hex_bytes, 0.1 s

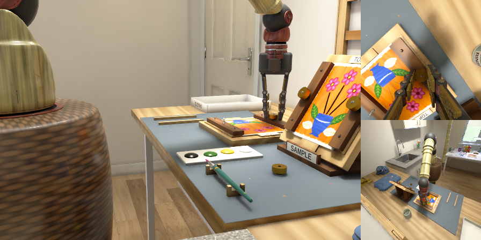R 282 200 1029, 1 100 1, 94 -1 -33, 27. Base. Camera 270, 0 21 98, 100 1 0

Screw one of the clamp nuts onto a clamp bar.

8008008007ED8098B9AEB800800800
